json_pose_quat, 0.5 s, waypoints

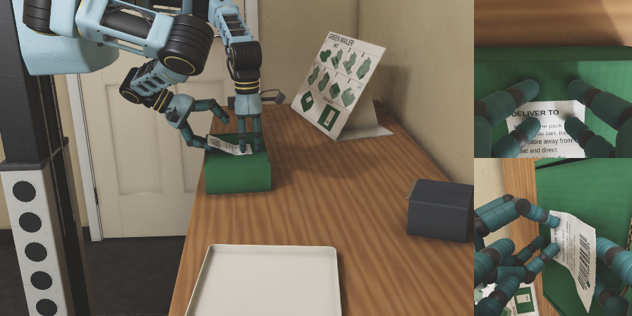R 361 -24 128, 83 2 -56, -56 -1 -83, 62, tips 19 -39 131, 19 39 131, -19 39 131, -19 -38 131. L 444 -23 90, 1 0 -100, 3 -100 0, 23, tips 19 20 132, 19 -19 131, -19 -19 131, -19 18 131. Base. Camera 460 -1335 534, -4 94 -34, 100 2 -5
{"right": {"position": [0.361, -0.024, 0.128], "rotation": [0.337, -0.631, 0.616, -0.329], "gripper": 0.062, "thumb": [0.019, -0.039, 0.131], "index": [0.019, 0.039, 0.131], "middle": [-0.019, 0.039, 0.131], "ring": [-0.019, -0.038, 0.131]}, "left": {"position": [0.444, -0.023, 0.090], "rotation": [0.001, 1.000, 0.015, 0.006], "gripper": 0.023, "thumb": [0.019, 0.020, 0.132], "index": [0.019, -0.019, 0.131], "middle": [-0.019, -0.019, 0.131], "ring": [-0.019, 0.018, 0.131]}, "base": [0.000, 0.000, 0.000]}

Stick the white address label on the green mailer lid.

{"right": {"position": [0.353, -0.025, 0.128], "rotation": [0.336, -0.631, 0.617, -0.329], "ring": [-0.019, -0.039, 0.130]}, "left": {"position": [0.444, -0.022, 0.084], "rotation": [-0.001, 1.000, 0.015, -0.001], "gripper": 0.027, "thumb": [0.019, 0.022, 0.132], "index": [0.019, -0.021, 0.132]}}
